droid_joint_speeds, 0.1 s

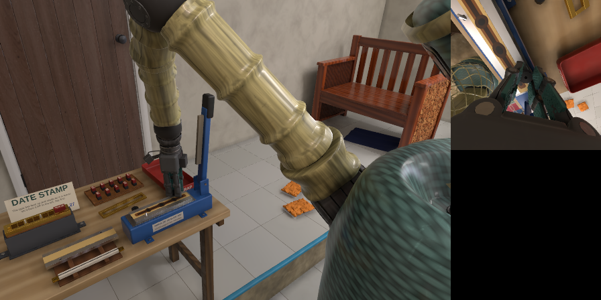R joints 140 6 -55 123 50 -38 104, 428 -625 98, -2 -1 -100, -28 -96 2, 20. Torso joints 584. Base. Camera 415 259 695, -16 -87 -46, -98 18 0

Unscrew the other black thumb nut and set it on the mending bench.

[0.35, 0.26, 0.22, 0.02, -0.64, 0.33, -1.38, 0.90, -0.001, 0.000, 0.000, 0.00]
